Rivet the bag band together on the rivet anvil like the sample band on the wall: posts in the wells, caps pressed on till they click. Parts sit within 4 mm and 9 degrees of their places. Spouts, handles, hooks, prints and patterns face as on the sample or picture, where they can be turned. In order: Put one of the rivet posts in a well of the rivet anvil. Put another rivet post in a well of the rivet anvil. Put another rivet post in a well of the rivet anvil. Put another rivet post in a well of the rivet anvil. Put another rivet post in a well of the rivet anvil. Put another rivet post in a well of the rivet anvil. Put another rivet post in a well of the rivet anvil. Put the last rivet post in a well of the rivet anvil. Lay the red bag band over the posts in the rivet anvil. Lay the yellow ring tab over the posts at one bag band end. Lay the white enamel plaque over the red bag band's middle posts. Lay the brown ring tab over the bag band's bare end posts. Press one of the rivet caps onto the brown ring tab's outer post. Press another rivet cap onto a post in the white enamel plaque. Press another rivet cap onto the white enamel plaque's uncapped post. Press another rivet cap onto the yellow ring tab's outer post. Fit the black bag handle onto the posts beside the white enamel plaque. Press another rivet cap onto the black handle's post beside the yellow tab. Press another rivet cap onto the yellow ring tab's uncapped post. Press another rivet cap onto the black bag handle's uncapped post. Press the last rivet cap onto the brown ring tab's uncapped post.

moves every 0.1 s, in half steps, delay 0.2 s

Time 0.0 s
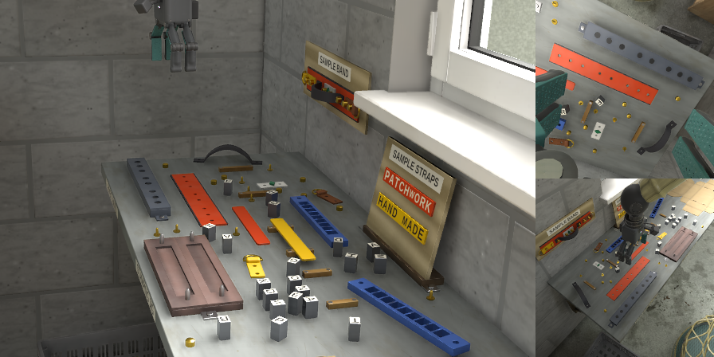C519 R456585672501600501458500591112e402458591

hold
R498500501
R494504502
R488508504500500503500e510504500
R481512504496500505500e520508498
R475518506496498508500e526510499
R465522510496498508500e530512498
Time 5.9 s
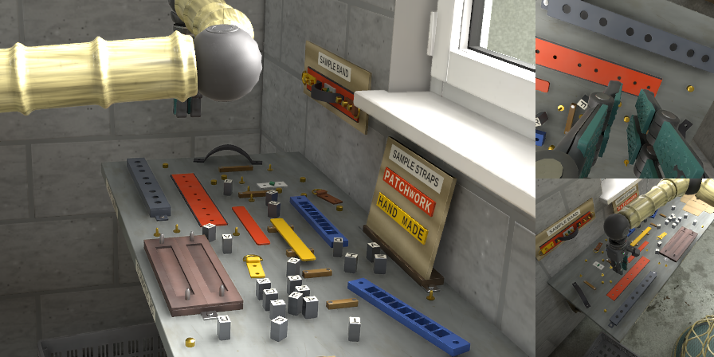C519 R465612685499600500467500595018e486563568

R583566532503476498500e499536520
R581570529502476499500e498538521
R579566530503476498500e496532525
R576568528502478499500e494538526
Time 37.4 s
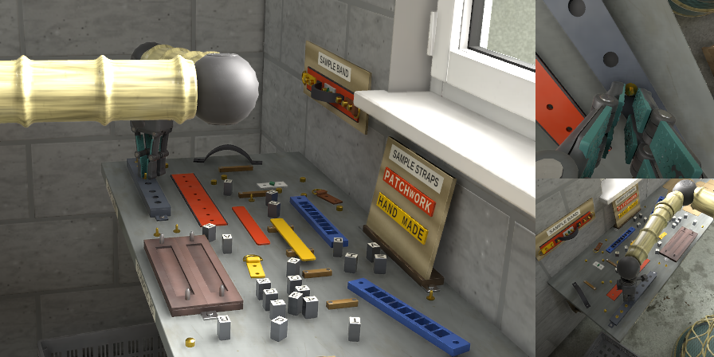C519 R444645687500600500416500554015e485575575

hold
R500490500
R500472500
R508452497503494498500e502476486
R523440491509484496500e504470468
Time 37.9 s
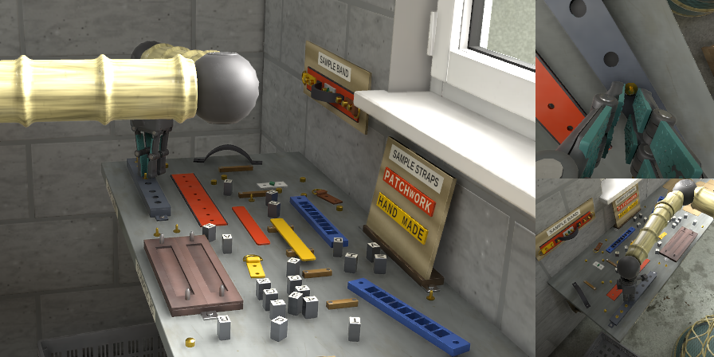C519 R444644687500600500416500554013e485575575

R543450482514476495505e509478443
R562470474517470493500e511494422
R576488469519468492500e510508410
R578498468520468493500e506514408
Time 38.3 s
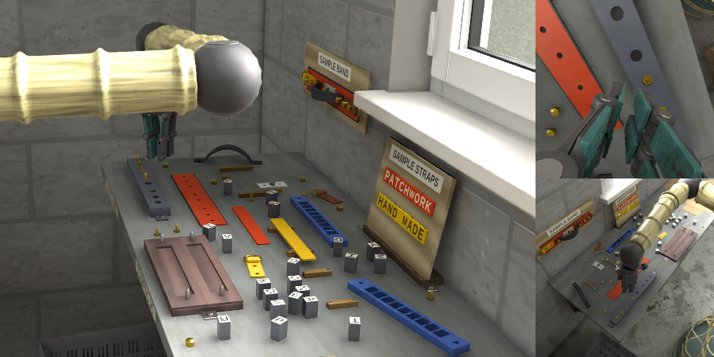C519 R451633684503600508409499542017e486569568

R579496469519468496500e503520410
R577494471520468498500e499524411
R579496469520468498500e497526412
R578498468520468498500e493528417
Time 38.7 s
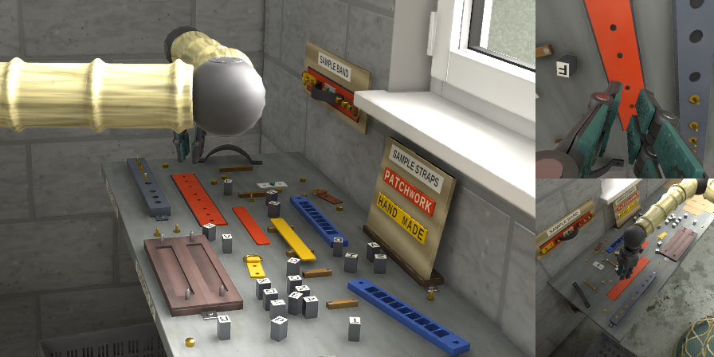C519 R470631676503597525401499516018e488573544

R578494468522468500500e490526416
R575502467521468502500e488536428
R576508469521468502500e488538440
R568524472521468502500e487546450
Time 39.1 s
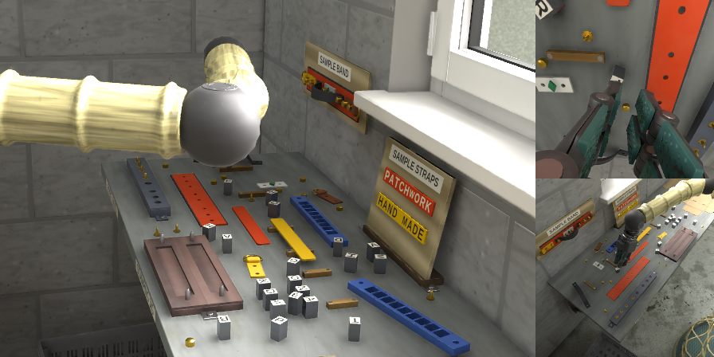C519 R487631669495592539400498491018e486579527

R556532478517474503500
R539534485508486501500
R520524493504494499500
hold
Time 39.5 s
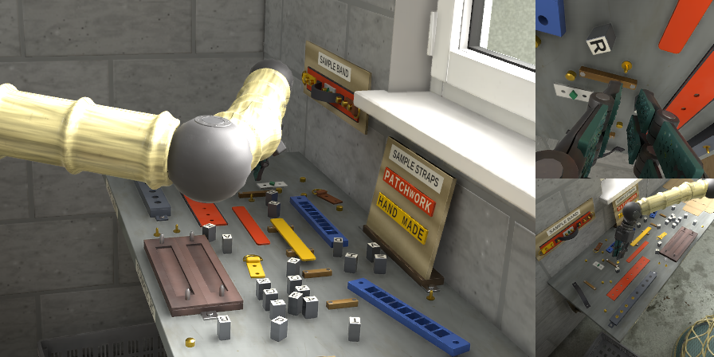C519 R499636664485587547404498474018e484586520

R502502499
hold
hold
R495508503
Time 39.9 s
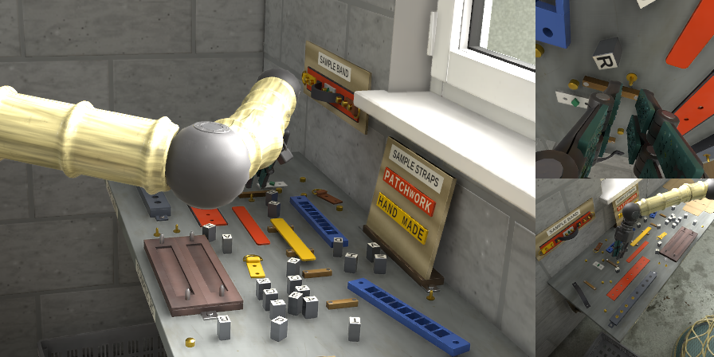C519 R500639663485586548404499472018e484588519

R493518507497500500500
R494522509
R495522511e500514507
R493526515e501518512
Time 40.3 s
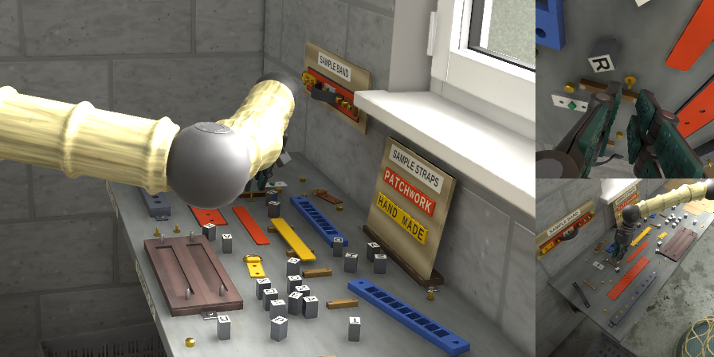C519 R499641664485587547404499472018e484589519

R493530517e501518516
R495524513
R496514505
R498506501
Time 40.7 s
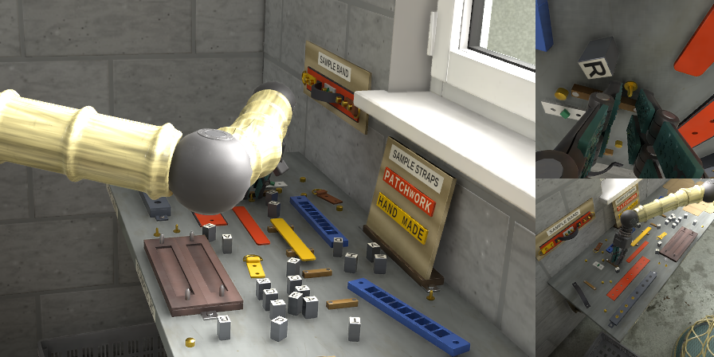C519 R498647667485587547404499472018e484592522

hold
hold
R500498500
R500494500
R500492500
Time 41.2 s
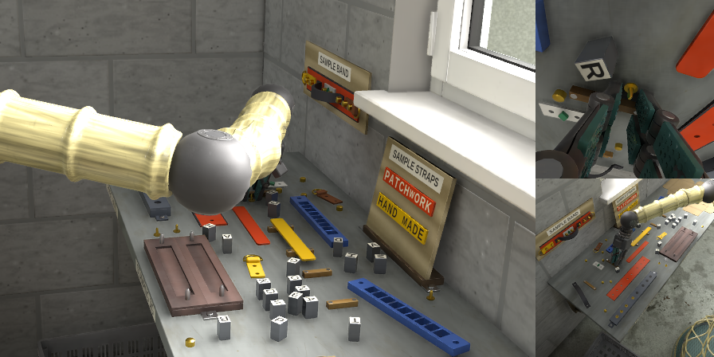C519 R498648667486587547404499472018e484592523

hold
R498498501
R498500501500500500482
hold
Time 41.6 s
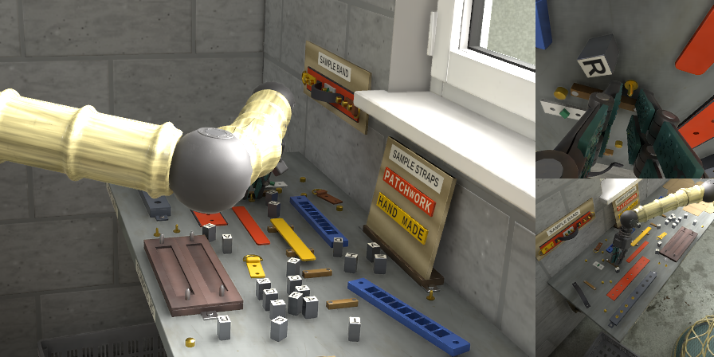C519 R498646667485587547404499472018e484592523

hold
hold
hold
hold
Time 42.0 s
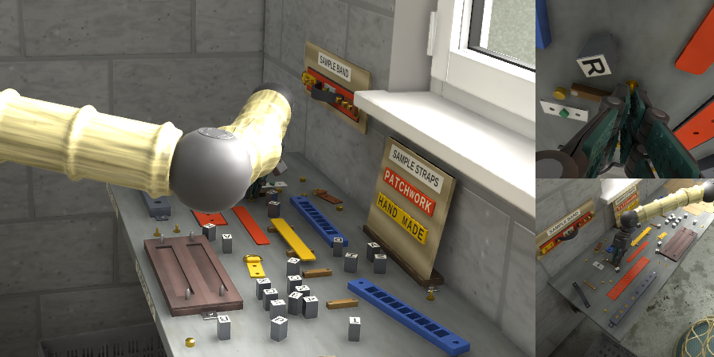C519 R498647667485587547404499472003e484592523

R502482496
R498464490500502500500
R475448486500514500500e497474475
R452446487500528500500e495472469
R425462501500534500500e498476480
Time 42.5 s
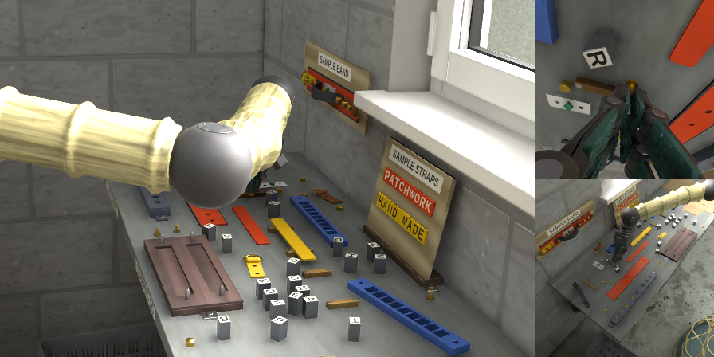C519 R498642666486587548403499474003e484589522

R407486514498536501500e502484503
R398498522498536501500e506492525
R397500523498536501500e508494533
R398502522498536501500e510498546
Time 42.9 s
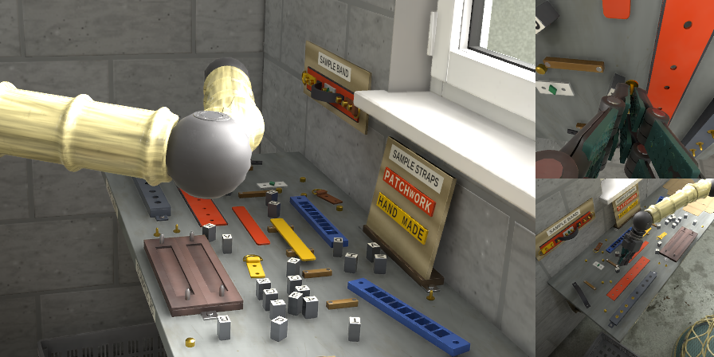C519 R478635668501587550400499503003e484584520

R398500522500536500500e509506562
R400502524500536500500e510508574
R406504522500534500500e508508582
R428514516498526501500e505514570
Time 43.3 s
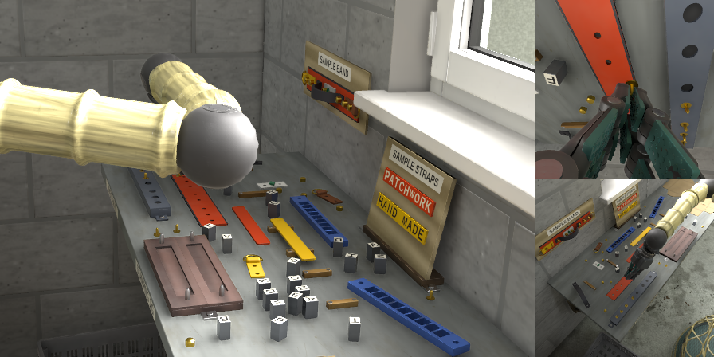C519 R458635672512587548404499526003e486584528

R455516509498516501500
R481512504
R493504500500502500500
hold
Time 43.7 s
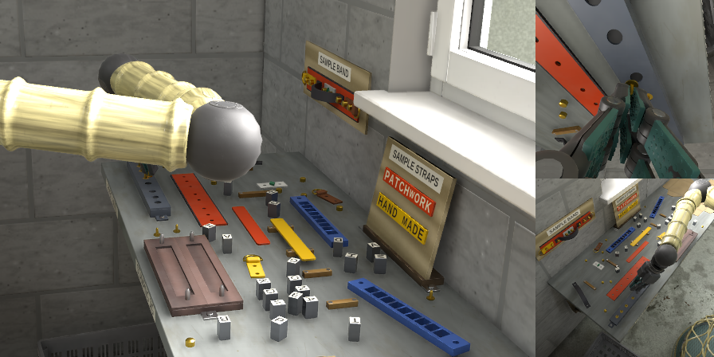C519 R445638675520587545409499542003e487587542

hold
R501502504
R501506509503500500500
R499510508
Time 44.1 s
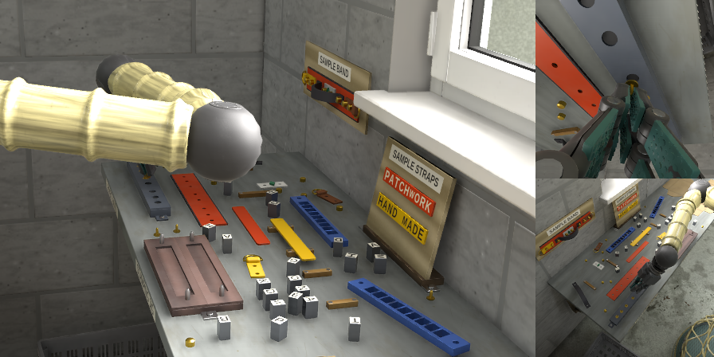C519 R445638675520587545409499542003e487587543

R499510506
R500510503
R501510502
R500512500
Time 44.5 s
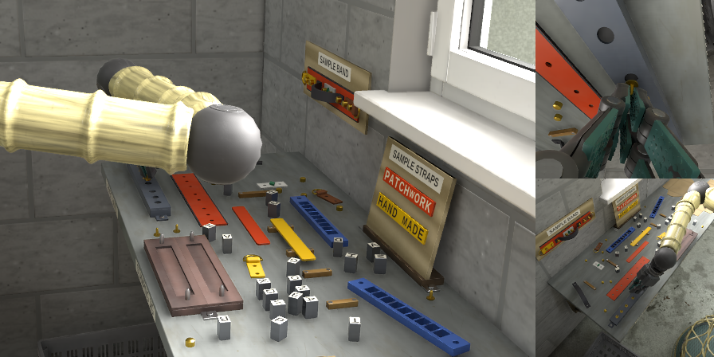C519 R445640677520586546409498542003e487588543

R500512500
R500508500
hold
hold
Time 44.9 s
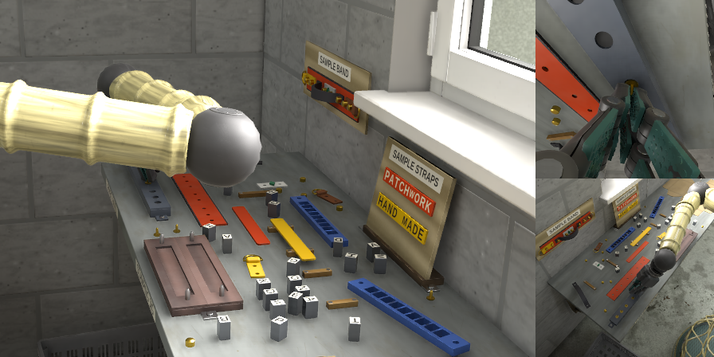C519 R445642676520586546409498542003e487589543

R498502501500500500510
R498502501500500500507
hold
hold
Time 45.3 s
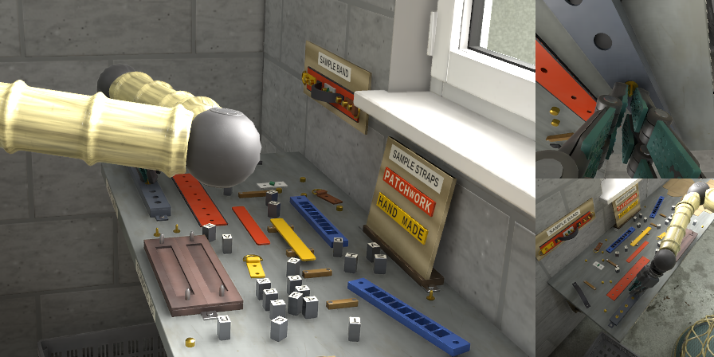C519 R445642677520586546409498542015e487589543

R500498500
R500482500e500498500
R501464494498498501500
R504446475492494503500
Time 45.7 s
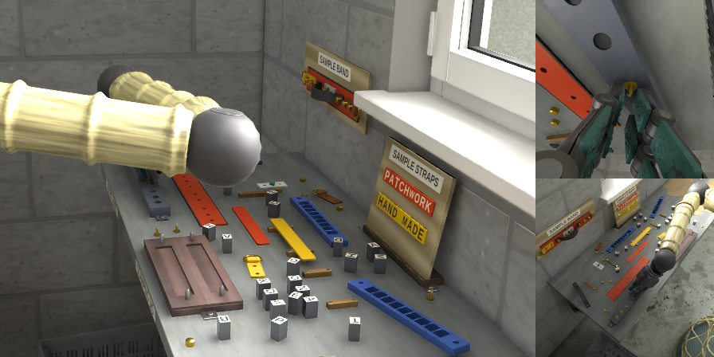C519 R445642677520586546409498542013e487589543

R510440452485490506505e501446463
R522462426477486509500e496456442
R538488408472482509500e493464420
R544502399472480509500e488474416
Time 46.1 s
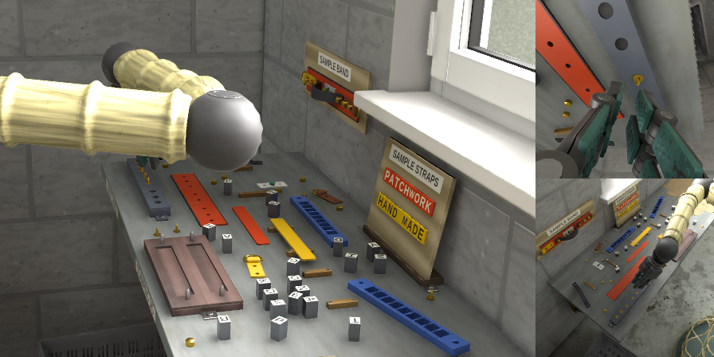C519 R446631669515590540407499538018e487582539

R544506399471480511500e486482424
R545504400470482509500e486482431
R545508400470482506500e486484439
R543524404471482503500
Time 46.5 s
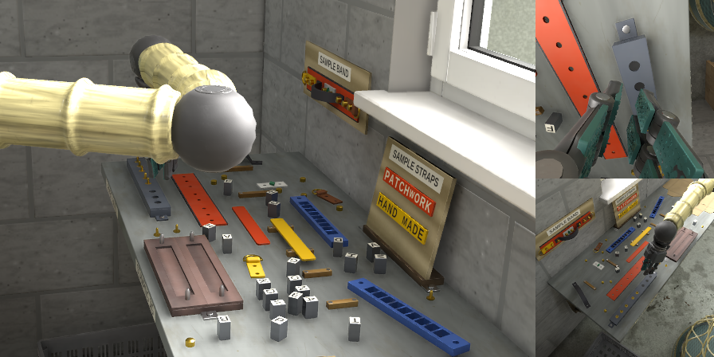C519 R457632645503598520403498523018e484575518

R536538416471484503500e490502461
R528540442480488502500
R516536467
R507520485496498501500
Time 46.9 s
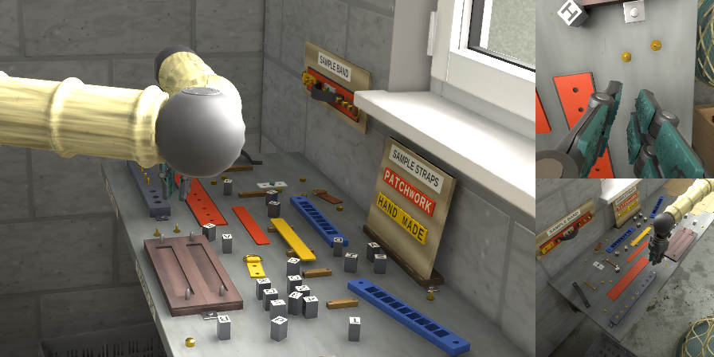C519 R464638628499600502401499512018e481575508

R501508494
hold
hold
R498508497
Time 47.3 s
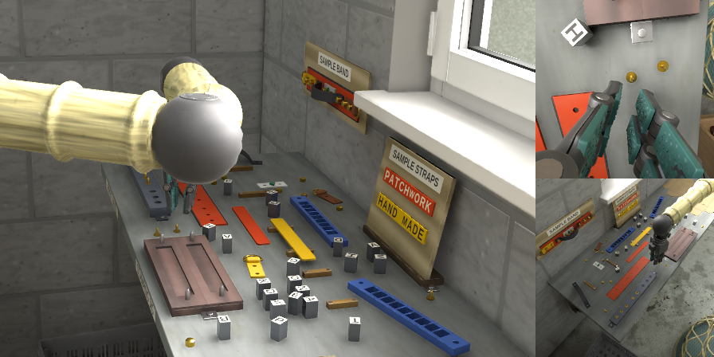C519 R465641626499600500401499511018e481576507

R497516495499500498500
R497522495
R498522497
R499524498e499518498
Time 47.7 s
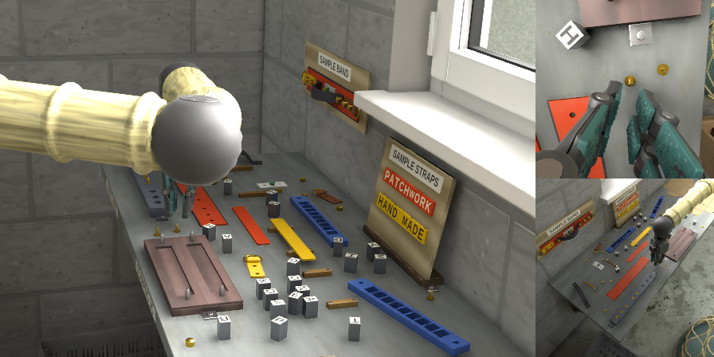C519 R465643625500600500401500511018e481576507

R499524498
R500518500
R500508500
R498502501
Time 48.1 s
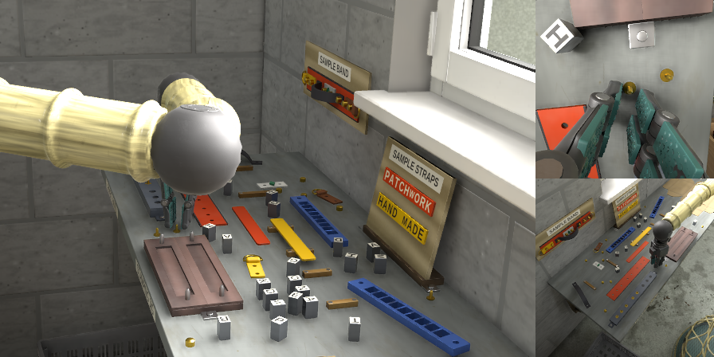C519 R465649624500600500401500511018e481580507

hold
R500500500502500499482
hold
hold
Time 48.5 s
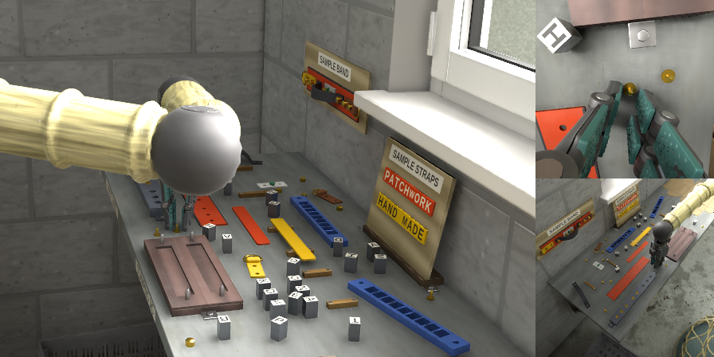C519 R465649625500600500401500511016e481580507

hold
hold
hold
R500482503
R499462508500504500500
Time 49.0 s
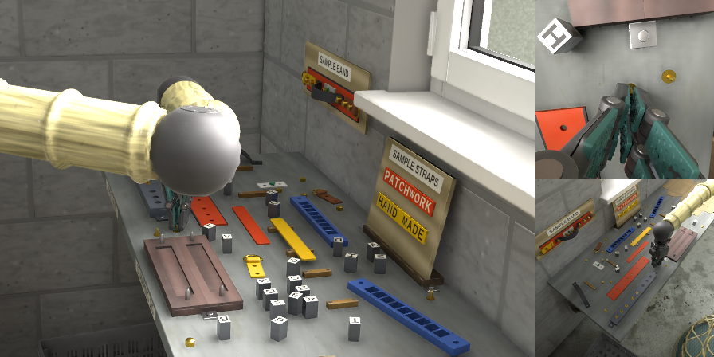C519 R465649624500600501401500511003e481580506

R491448528498516501500e511478529
R482446554498528501500e520482559
R476462578499534498500e525488588
R469486592499536498500e523492603
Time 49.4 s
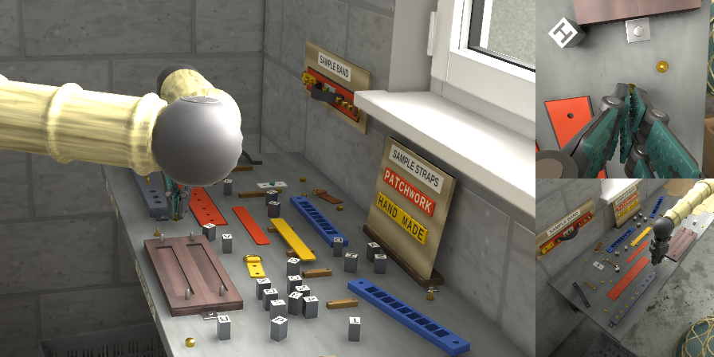C519 R464642627500600501401500517003e481576509

R468498598500536500500e521500610
R469500599500536500500e517504608
R470502597500536500500e511506607
R470506589502534499500e505504599
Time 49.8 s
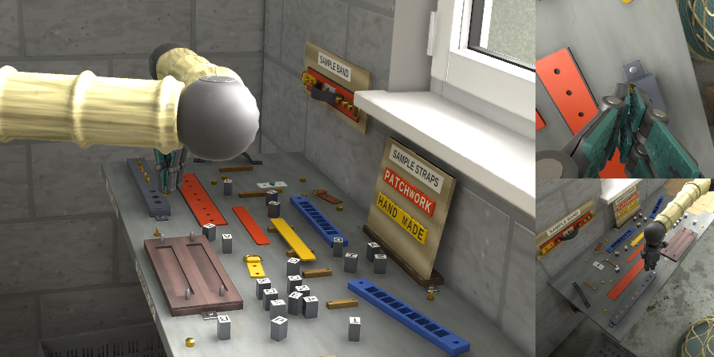C519 R457638648500600500411500545003e487575536

R478512569502526499500e502506572
R487514544502516499500e502510545
R494510519
hold
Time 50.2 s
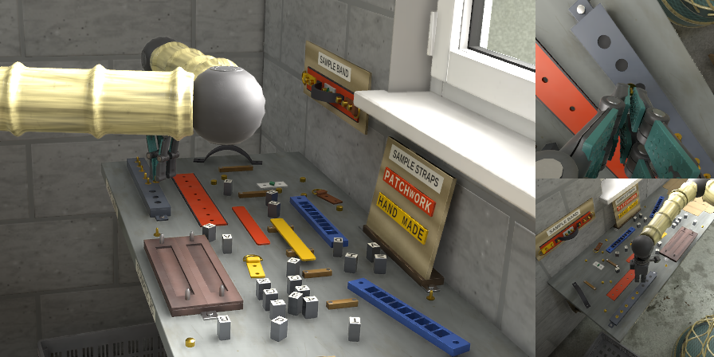C519 R452639666500600499423500563003e488576553

hold
R500500500500500500500
R500502500
R498504497
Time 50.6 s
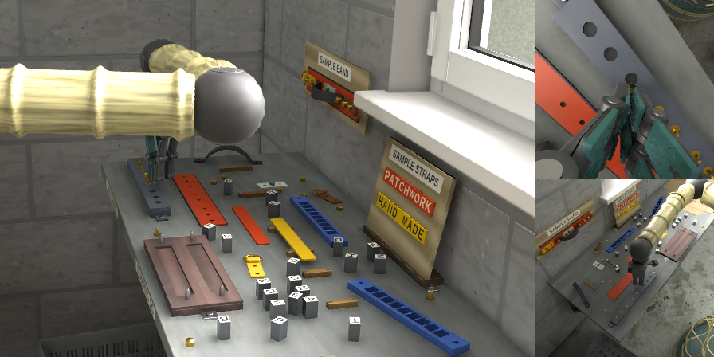C519 R452640667500600500424500565003e488576553

R495506493
R494508495
R495510496
R498512497
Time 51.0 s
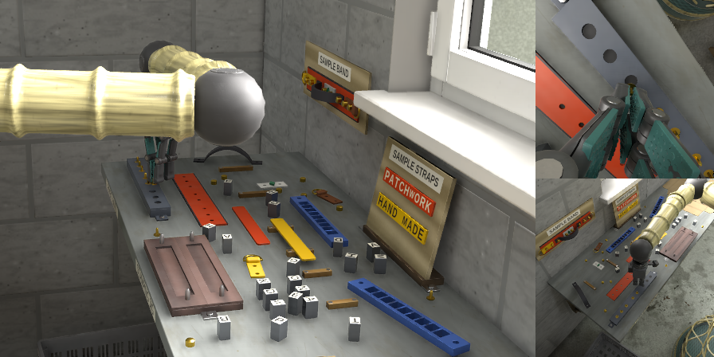C519 R451641666500600500424500565003e488577553

R499512498
R499512498
R498512501
R500508500
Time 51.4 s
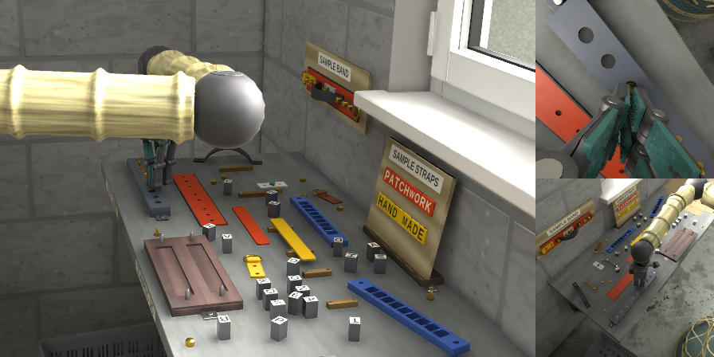C519 R451643666500600500424500565003e488578552

R500502500
hold
hold
R500500500500500500510
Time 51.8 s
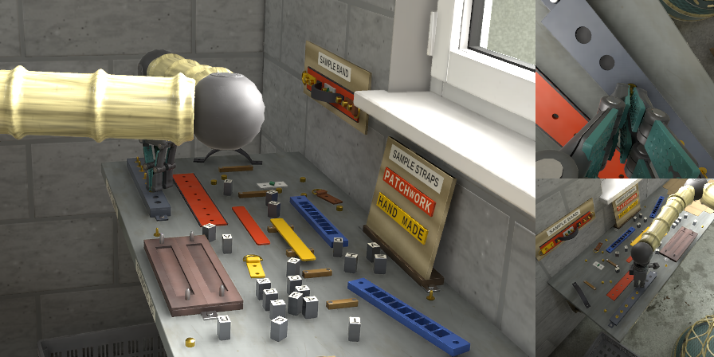C519 R451645666500600500424500565003e488578552

R500500500500500500507
hold
hold
R498490501e500504497
R500472500
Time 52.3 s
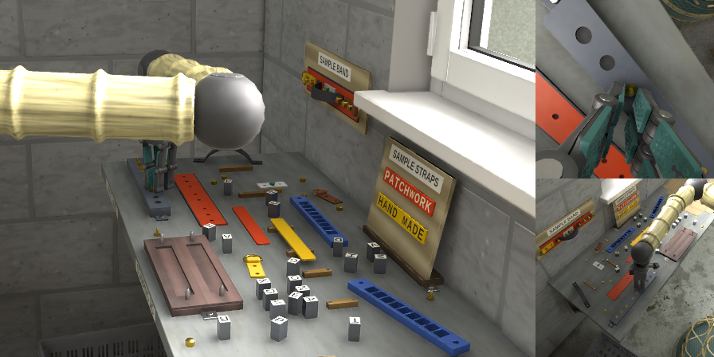C519 R451645665500600500424500565013e488578552

R509454491502500499500
R527440476505502497500e501470456
R548448457508502494505e498480428
R567474439510500493500e495488401
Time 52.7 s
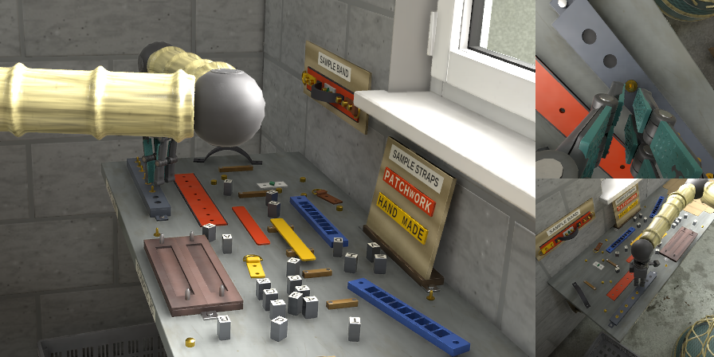C519 R452638664501600501424500565013e488574548

R578492426510500490500e489498390
R581496424510502490500e483502385
R581498424511502492500
R579502425510502493500
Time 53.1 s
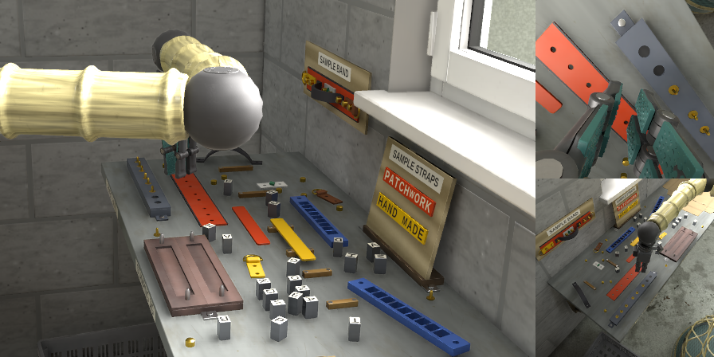C519 R465632653506600508424500565018e487573532

R582494426509502491500e471508396
R579498425509502491500e468518405
R582500426510502490500e464512406
R582500426510502490500e460506408
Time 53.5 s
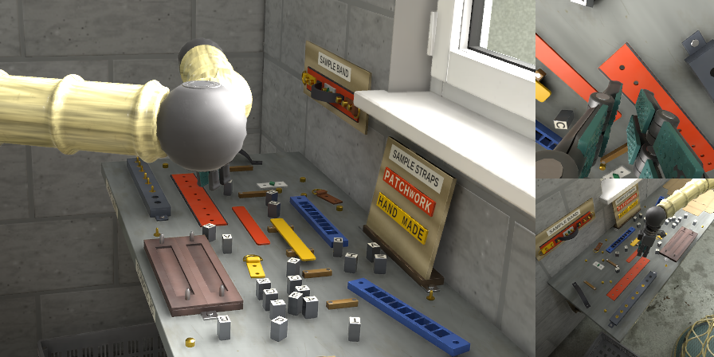C519 R484632634513598516425499566018e479574503

R578498426510500490500e459502417
R579496428510500490500e459502421
R581496427510502490500e455504429
R581498427510502490500e457508435
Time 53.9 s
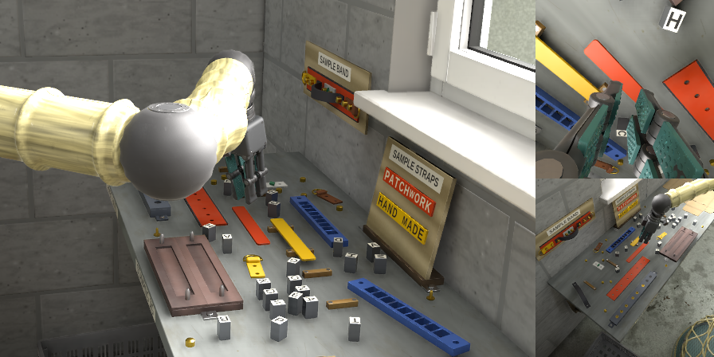C519 R500632619519596522426499567018e473575488

R581498424510502490500e458508439
R579498425510502490500e459508445
R579498425510502490500
R581496427510502490500
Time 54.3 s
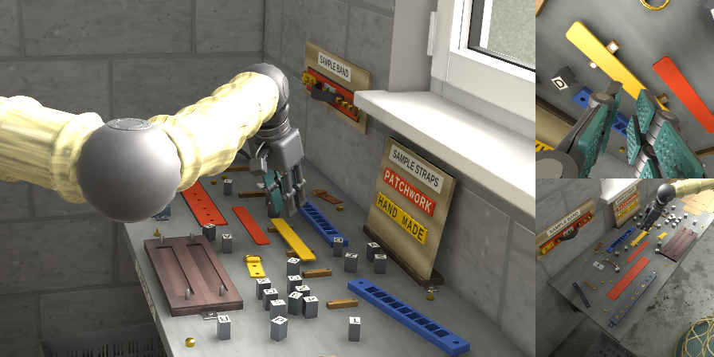C519 R518631603525592529426499567018e463576473

R582496426510502490500
R581496427510502490500e468508464
R581496424509502489500e470512467
R579498425509502489500
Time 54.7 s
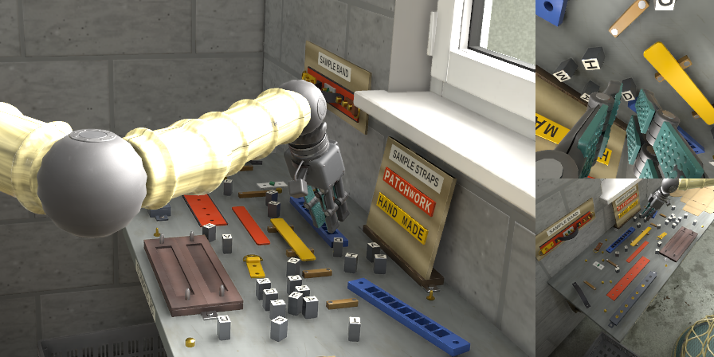C519 R535631586531588536427498568018e456577463

R581496427510502490500
R581496427510502490500
R577506429510502490500
R572524432510502490500
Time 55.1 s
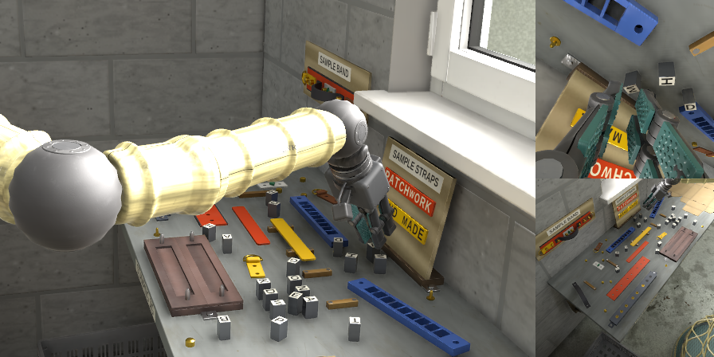C519 R553630570537583542427498569018e450578458

R560536443507502493500e495518496
R538538464504502495500
R519528485
hold
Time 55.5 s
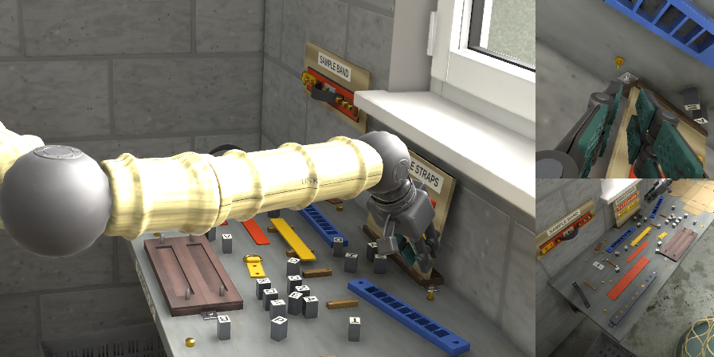C519 R569636554543577547428498569018e449581456

hold
hold
hold
hold
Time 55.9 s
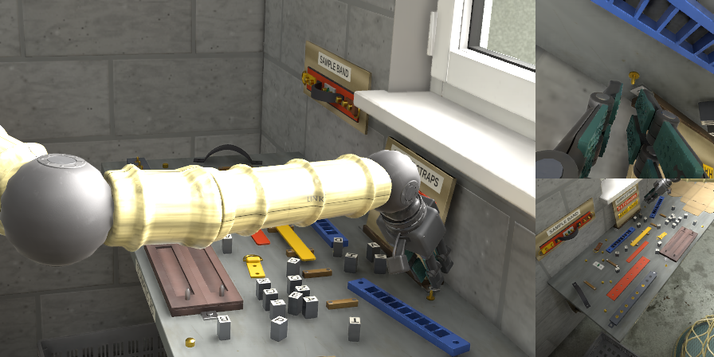C519 R571638552544576547428498569018e449581456

hold
R498500501
hold
hold
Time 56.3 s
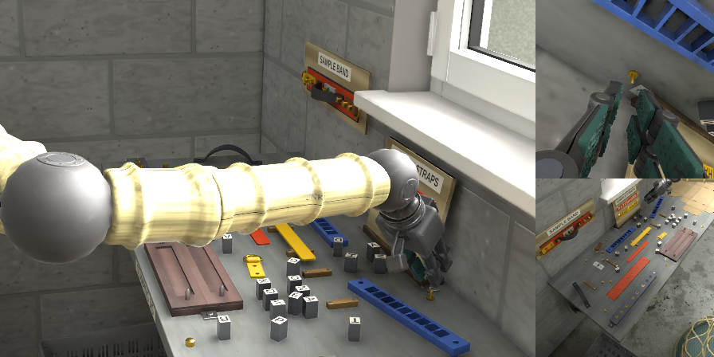C519 R571638553544576547428498569018e449581456

hold
R498508504
R497516507497500500500
R500522510
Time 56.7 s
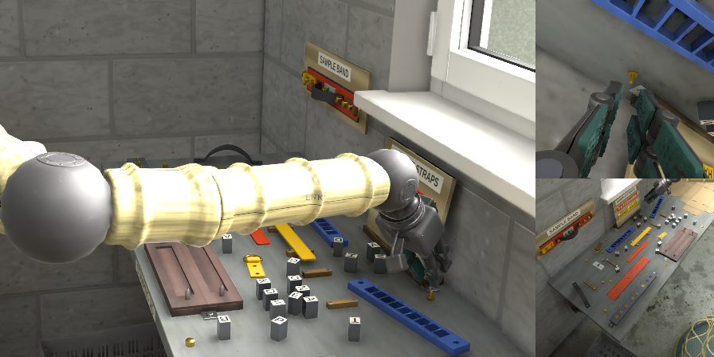C519 R570638553544576547428498569018e449581456

R502520513
R510524518
R517526520
R513522515
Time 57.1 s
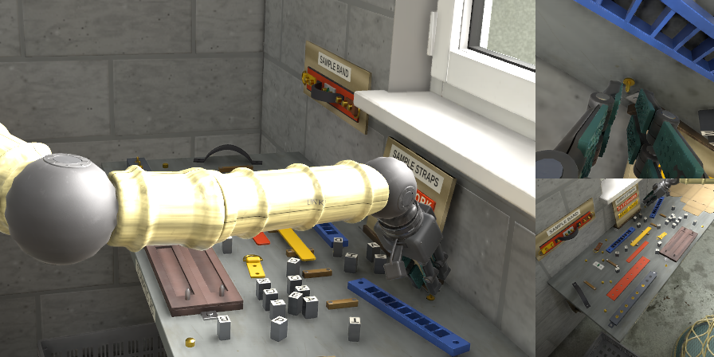C519 R571643555544577546428499569018e451582459

R504514509
hold
hold
R500498500
